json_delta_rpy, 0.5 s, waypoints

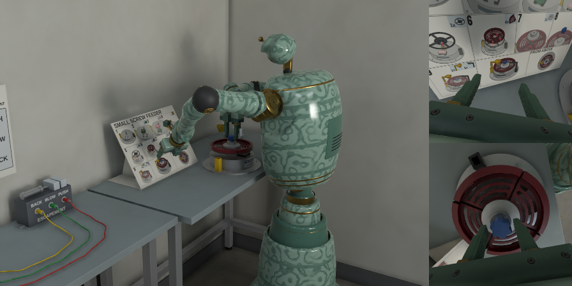R 355 8 144, 0 1 -100, -98 18 0, 47. L 478 340 124, 65 -33 -68, -45 -89 -1, 70. Base. Camera -765 1918 784, 51 -81 -29, -84 -54 0

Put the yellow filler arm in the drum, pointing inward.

{"right": {"position": {"x": -0.2, "y": -0.9, "z": 0.4}, "rotation": {"roll": 0.0, "pitch": -0.2, "yaw": 39.1}}, "left": {"position": {"x": 0.5, "y": 0.3, "z": 0.6}, "rotation": {"roll": 0.0, "pitch": -0.1, "yaw": -0.3}}, "base": {"forward": -0.2, "left": -0.4, "turn_left": 0.0}}
